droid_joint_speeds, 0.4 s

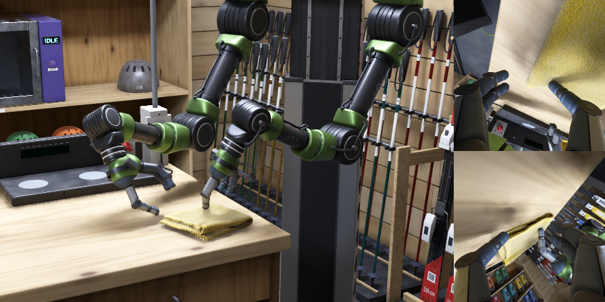R joints 23 32 79 33 -103 -161, 589 -297 954, -33 68 -65, -83 12 54, 66, tips 0 -43 145, 12 41 146, -12 41 146. L joints -34 29 88 11 -84 -152, 515 -176 944, -33 -31 -89, 92 -33 -23, 64, tips 0 41 146, 12 -41 147, -12 -41 147. Torso joints 608. Camera 2268 363 1561, -93 -27 -26, -28 96 0

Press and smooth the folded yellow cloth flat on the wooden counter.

[0.02, 0.17, -0.23, 0.00, 0.04, -0.05, 0.48, 0.000, 0.000, 0.000, 0.000, 0.000, 0.000, 0.000, 0.000, 0.000, 0.02, 0.08, 0.14, 0.01, -0.21, 0.03, 0.47, 0.000, 0.005, 0.000, 0.000, 0.000, 0.000, 0.000, 0.000, 0.000, 0.000]
